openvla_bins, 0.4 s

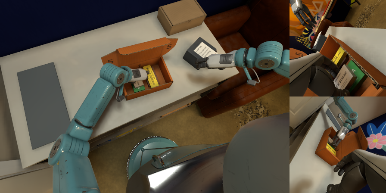R 261 -132 661, -14 -3 99, -98 -10 -14, 35, tips 15 22 124, 21 72 126, 4 72 125. L -40 -84 731, -17 3 98, -94 29 -17, 45, tips 16 -17 125, 21 -77 125, 4 -76 125. Base. Camera 1454, 8 -32 -95

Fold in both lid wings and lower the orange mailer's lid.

128 128 128 128 128 128 92 128 128 128 128 128 128 128 128 128 128 128 128 128 128 128 140 128 132 128 128 127 128 128 126 128 128 128 128
